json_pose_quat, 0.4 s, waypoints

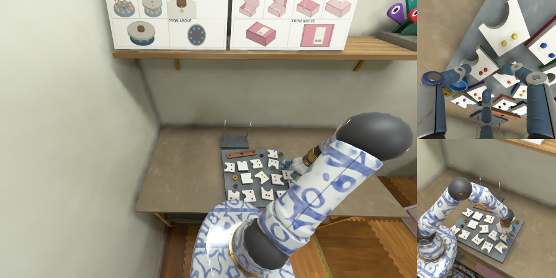R 385 -286 79, 13 11 -99, -19 98 8, 60, tips 0 -38 146, 33 19 147, -33 19 147. Base. Camera 17 152 776, 66 1 -75, 1 -100 0
{"arm": {"position": [0.385, -0.286, 0.079], "rotation": [0.069, -0.093, 0.992, 0.048], "gripper": 0.060, "thumb": [0.000, -0.038, 0.146], "index": [0.033, 0.019, 0.147], "middle": [-0.033, 0.019, 0.147]}, "base": [0.000, 0.000, 0.000]}

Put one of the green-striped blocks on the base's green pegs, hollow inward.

{"arm": {"position": [0.385, -0.287, 0.039], "rotation": [0.068, -0.093, 0.992, 0.048], "gripper": 0.061, "middle": [-0.034, 0.020, 0.147]}}
